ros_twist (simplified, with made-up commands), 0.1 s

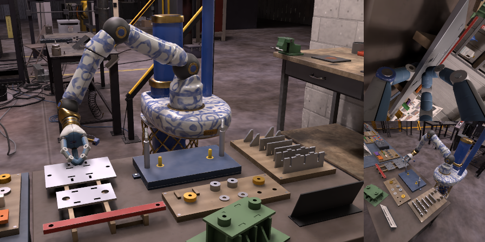R 358 -491 859, 87 -2 -48, 48 -1 87, 5, tips 0 -13 146, 5 8 144, -5 8 144. Base. Camera 1513 -588 1388, -88 34 -33, 36 93 0

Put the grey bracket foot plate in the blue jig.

twist: {linear: {x: -0.001, y: 0.000, z: 0.038}, angular: {x: 0.00, y: 0.17, z: 0.00}}
gripper: {position: 0.034}
thumb: {thumb_x: 0.000, thumb_y: 0.000, thumb_z: 0.000}
index: {index_x: 0.000, index_y: 0.000, index_z: 0.000}
middle: {middle_x: 0.000, middle_y: 0.000, middle_z: 0.000}
cmd_vel: {linear: {x: 0.000, y: 0.000}, angular: {z: 0.00}}
